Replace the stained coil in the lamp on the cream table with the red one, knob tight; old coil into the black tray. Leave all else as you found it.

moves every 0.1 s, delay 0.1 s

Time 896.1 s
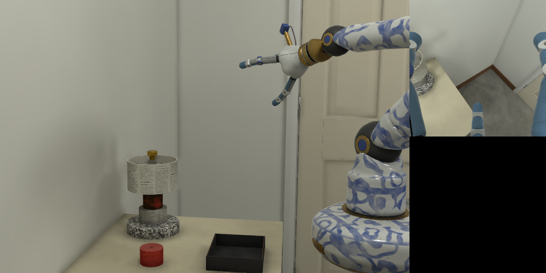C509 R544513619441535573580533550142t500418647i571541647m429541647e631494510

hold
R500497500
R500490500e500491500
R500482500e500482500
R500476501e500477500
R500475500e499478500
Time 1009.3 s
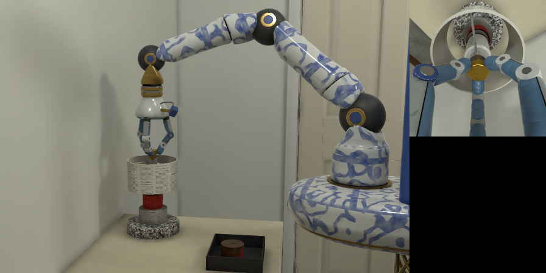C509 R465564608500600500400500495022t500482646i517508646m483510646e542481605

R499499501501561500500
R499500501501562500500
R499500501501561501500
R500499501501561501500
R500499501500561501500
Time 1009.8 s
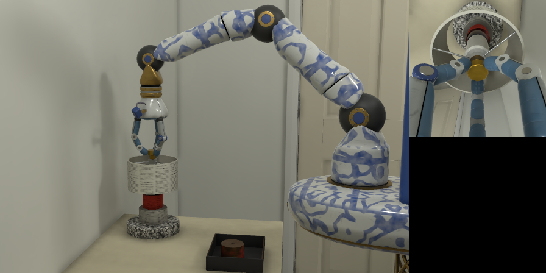C509 R464564608500600500452500588022t500482646i517508646m483509646e541479597

R500500502500562500500t501512495i485495493m512492494e498499491
R500500501501561500500
R500500501501561500500
R501500501501561501500
R501500501501562501500
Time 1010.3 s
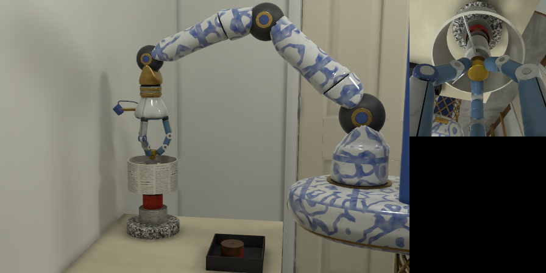C509 R464564608500600500558500581022t500482646i516508646m482509646e539478591

R501500501501562500500
R501500501500562500500
R501500500500556500500t501509496i489495495m510494495
R501500500501536500500t500503499i496498499m503498499
R500500500501514500500t500499500i501500500m499500500
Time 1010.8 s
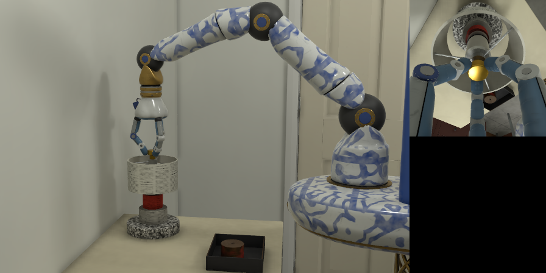C509 R464564608500600500600500497022t500482646i517509646m482510646e538478585

Rt500499500i501501500m499500500
Rt500498500i501501500m499501500
Rt500498500i502501500m498501500
Rt500496500i503502500m497502500
hold
Rt500497500i502502500m499501500
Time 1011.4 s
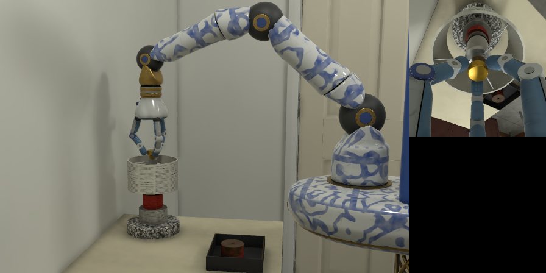C509 R464564608500600500600500495032t500477647i520511646m478512647e538478585

hold
R500499500500496500500
R501499500500475500500i501501500e503498509
R501500500500452499500
R500500501499441499500
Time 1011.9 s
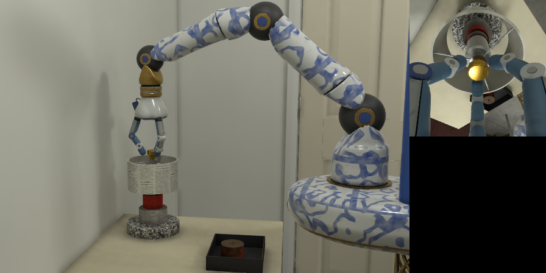C509 R464564608500600500596500530034t500475647i522512646m478512647e539478588

R500500500499439499500
R500499500499438500500
R500499500500438500500
R500500501500439500500
R500500500499439500500
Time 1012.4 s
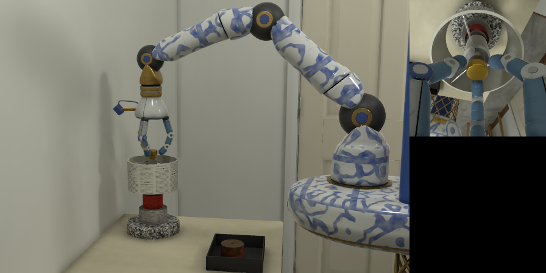C509 R464564608500600501515499599034t500475647i522512646m478512647e540478594

R500500500499439499500
R500500500500438499500e503503516
R500500501500438500500
R500499501499439500500
R500499500499440499500
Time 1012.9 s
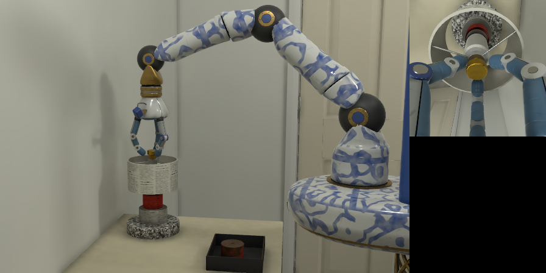C509 R464564608500600500417500556034t500475647i522512646m478512647e542479601

R500500500500440499500
R501500500500439500500
R501500500500438500500
R500500500500438500500
R500500500500438499500e501508516
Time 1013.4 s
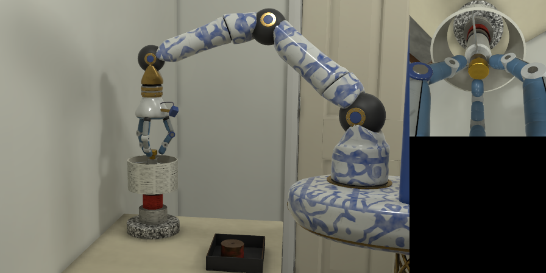C509 R464564608499600500413500451034t500475647i522512646m478512647e543481607

R500500500500438499500
R500500501500440500500
R500500500499439500500
R500499500500439499500
R500500500500438500500
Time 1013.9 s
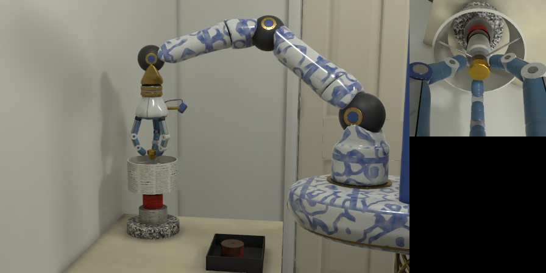C509 R464564608500600500507500400034t500475647i522513646m478512647e543485614

R500500500500439500500e501511514
R501500500500439500500
R500500500500443500500t500503500i498499500m503499500
R500500500500464500500t500505500i496498500m505498500
R500500500500487500500t500505500i496498500m505498500
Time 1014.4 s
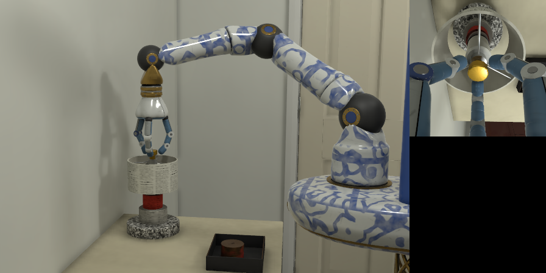C509 R464564608500600500587500450030t500478647i521512647m480512647e544490620

R500500500500498500500t500505500i496498500m505497500
Rt500505500i496498500m500500499
Rt500503500i496498500
Rt500502499i497498499m505497498
Rt500505497i493496496m511493496
Rt500509496i490494494m515491494
Rm513493494
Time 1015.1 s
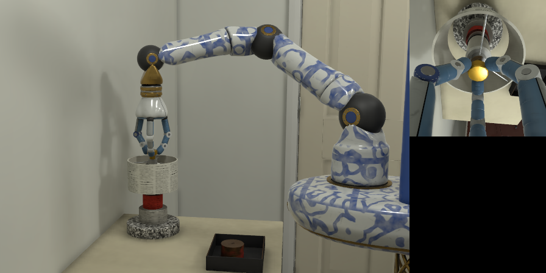C509 R464564608500600500588500452022t500482646i516509646m482510647e544490620

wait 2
R500499500500525500500
R500500500500550500500
R500500500500560500500t500508496i489495495m513491494
R500499500500560500500t500510496i487495494
R500499500500562500500t500511495i485494493m514489493e500492490
